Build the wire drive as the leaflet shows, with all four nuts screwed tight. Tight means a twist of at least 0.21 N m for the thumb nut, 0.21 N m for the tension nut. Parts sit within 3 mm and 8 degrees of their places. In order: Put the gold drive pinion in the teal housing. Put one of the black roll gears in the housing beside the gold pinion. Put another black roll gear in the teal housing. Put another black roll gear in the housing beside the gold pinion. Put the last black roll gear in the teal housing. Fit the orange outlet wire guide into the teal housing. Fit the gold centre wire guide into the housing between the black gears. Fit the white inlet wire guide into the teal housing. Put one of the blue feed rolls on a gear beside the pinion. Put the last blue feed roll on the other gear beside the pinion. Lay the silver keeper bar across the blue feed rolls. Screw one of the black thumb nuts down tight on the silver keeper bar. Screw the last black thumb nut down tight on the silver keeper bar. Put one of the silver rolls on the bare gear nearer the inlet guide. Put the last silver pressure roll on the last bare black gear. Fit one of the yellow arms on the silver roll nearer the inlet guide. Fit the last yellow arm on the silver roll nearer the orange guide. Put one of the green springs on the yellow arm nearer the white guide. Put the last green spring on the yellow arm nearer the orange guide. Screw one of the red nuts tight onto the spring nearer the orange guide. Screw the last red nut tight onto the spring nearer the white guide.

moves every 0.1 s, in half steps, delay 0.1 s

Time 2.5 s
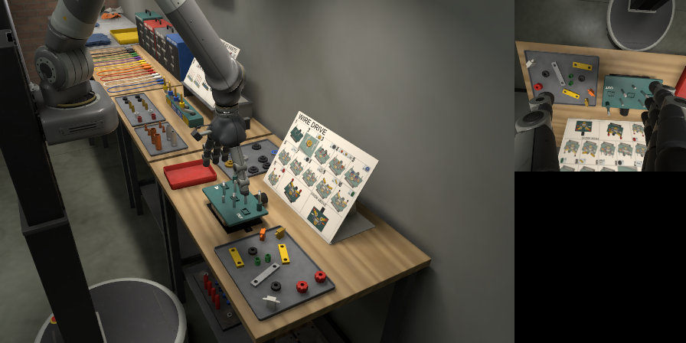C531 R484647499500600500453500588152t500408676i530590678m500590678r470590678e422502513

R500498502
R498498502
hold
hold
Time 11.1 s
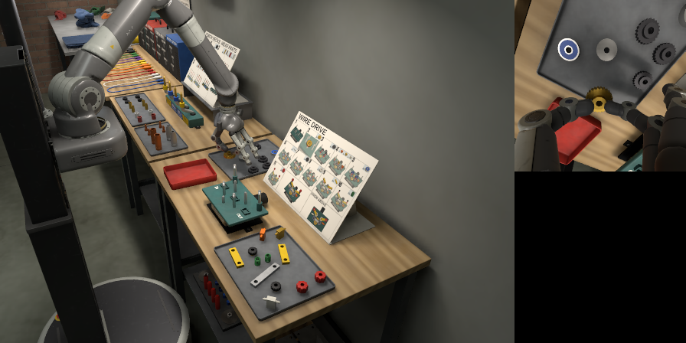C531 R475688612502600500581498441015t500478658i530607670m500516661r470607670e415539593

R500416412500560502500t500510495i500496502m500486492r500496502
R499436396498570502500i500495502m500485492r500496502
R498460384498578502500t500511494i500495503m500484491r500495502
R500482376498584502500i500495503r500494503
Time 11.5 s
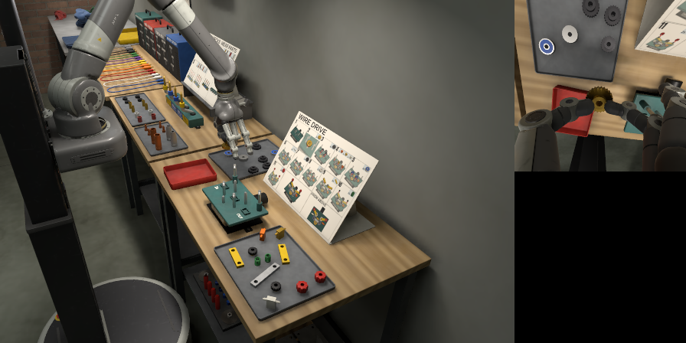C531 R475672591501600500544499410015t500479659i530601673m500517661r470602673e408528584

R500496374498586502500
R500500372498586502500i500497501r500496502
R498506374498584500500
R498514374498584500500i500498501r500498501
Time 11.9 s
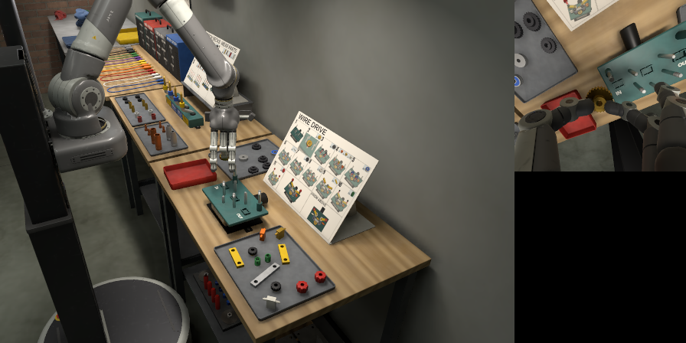C531 R475671567500600499488499401015t500479659i530597675m500517661r470597675e410528581

R498524380500580500500
R499532388500576500500
R499540418498554500500
R499546458498528500500
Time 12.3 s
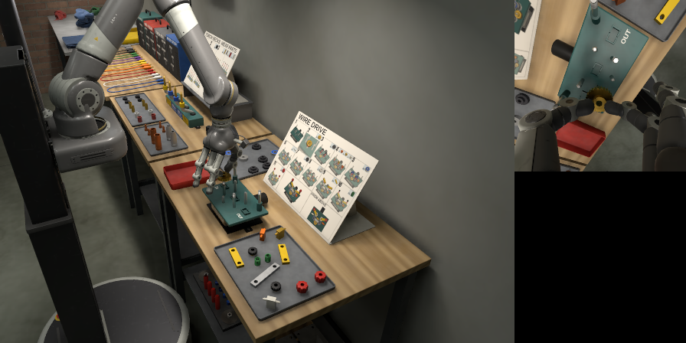C531 R474677538499600500428499431015t500479659i530596676m500517661r470595676e424534577

R499534486498510500500
R498514498
R500500500
hold
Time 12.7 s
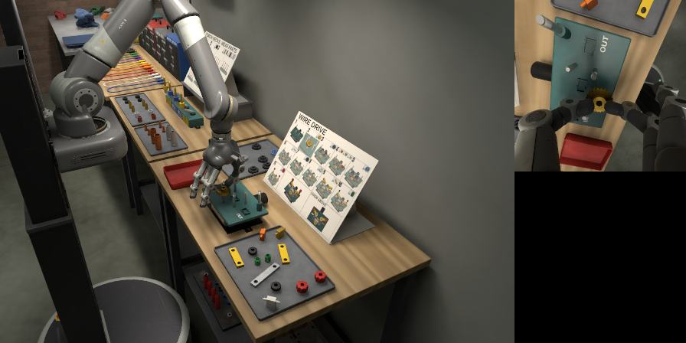C531 R474683535499600499423499437015t500479659i530595676m500517661r470595676e428537577

hold
R498508500502500496500
R494518498502500494500
R494518496502500494500
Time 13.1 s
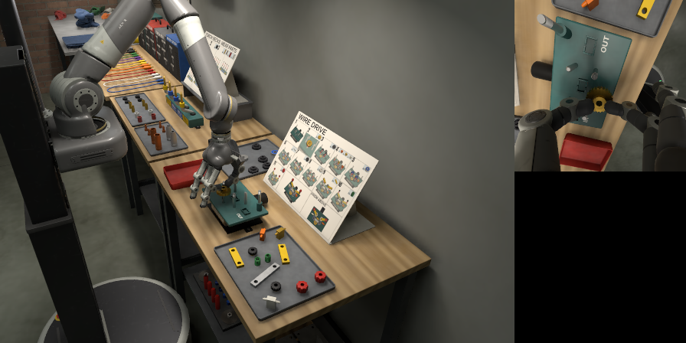C531 R474684535501600500423500436015t500479659i530595676m500517661r470595676e429537576

R498514498
R500516500
R500524502
R500528500
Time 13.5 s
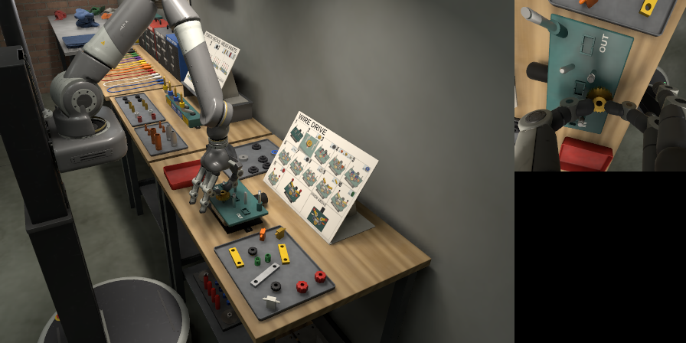C531 R474688535503600501423503436015t500479659i530595676m500517661r470595676e432539574

R500526500
R498516500
hold
hold
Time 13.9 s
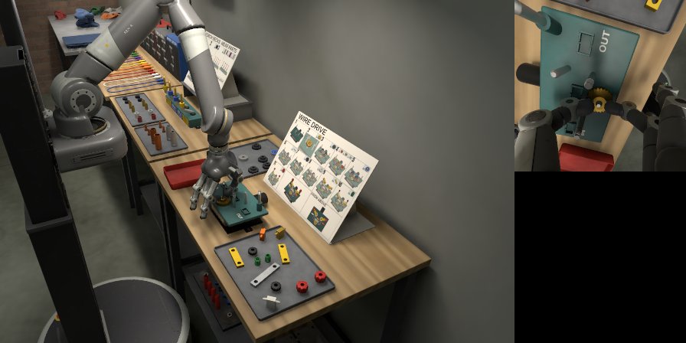C531 R474693535503600501423502436015t500479659i530595676m500517660r470595676e435541574

R500498500t500510495i500499500m500485492
Rt500505498m500493497
Rt500499500i500501500m500501500
R500494500t500498500i500501500m500502500
R500476502t500496500m500503500
R497458510500498500500t500494500i500505497m500507500r500505497
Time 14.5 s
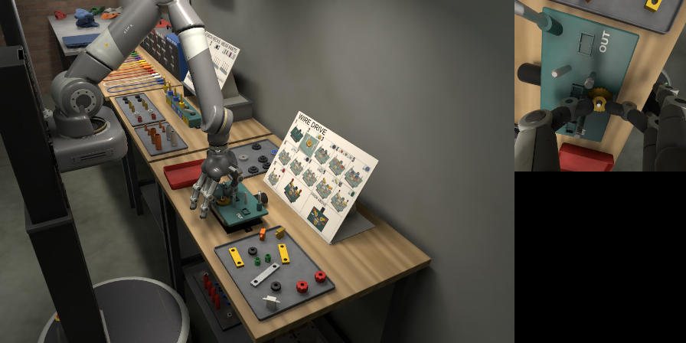C531 R474691535503600501423503436018t500477659i530596676m500518661r470595676e433540574

R496444536500490500500t500495499i500516491m500507499r500516491
R494440568500482502500i500517490r500517491
R498448594498474502500i500516490m500503500r500516490
R503464610498470502500i500514490r500514490
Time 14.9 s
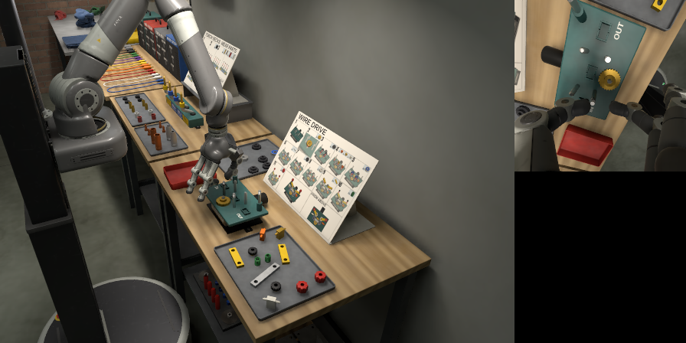C531 R473679548502600501432502427029t500473658i530613667m500525660r470612667e419532580

R510480619500466502500i500511491r500511491
R518494619500464502500i500507494r500508493
R530500616498464502500i500504496r500504496
R541502615498466502500t500501500
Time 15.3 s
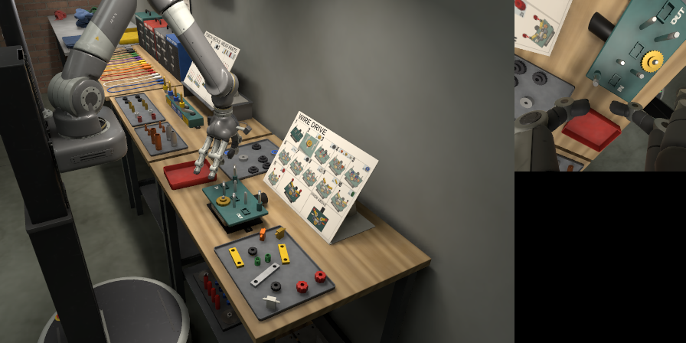C531 R477676574501600500453500412030t500472658i530623658m500525660r470623658e411534590

R549502609500466502500
R555506604502466500500r500501500
R560530592502468500500
R557558578500474500500
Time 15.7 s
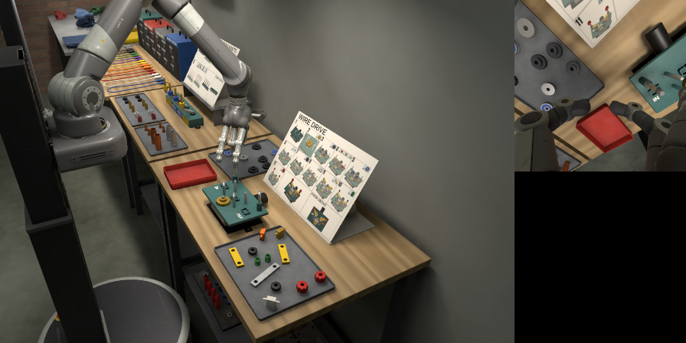C531 R488679597500600499477499403029t500473658i530624657m500525660r470625656e415544598

R552578562500478500500
R543584547502482498500
R530574528502490498500
R515554513502496498500
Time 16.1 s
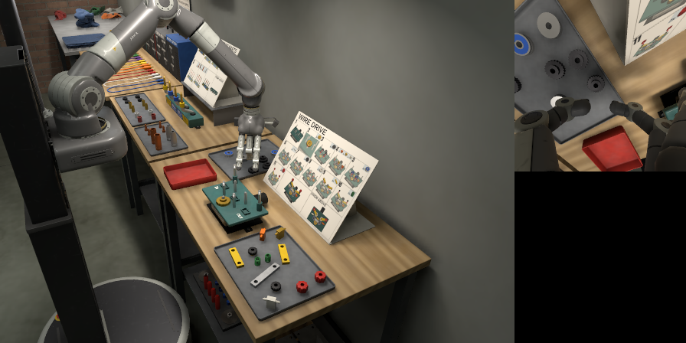C531 R498696608499600498490498401029t500473658i530624657m500525660r470625657e425560604

R506528504
hold
hold
hold
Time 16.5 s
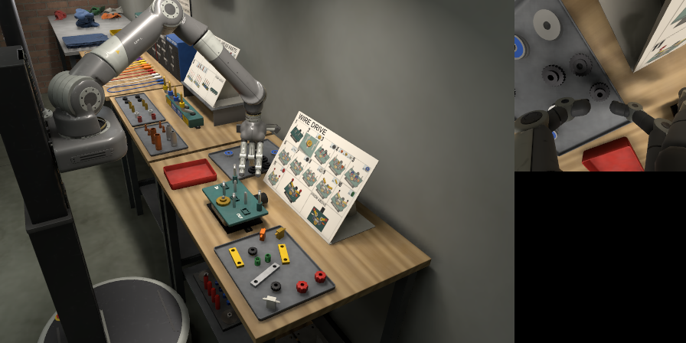C531 R498699608500600498491498400029t500473658i530624657m500525660r470625657e426563605

R502518498
R502536498
R500538498
R500530500
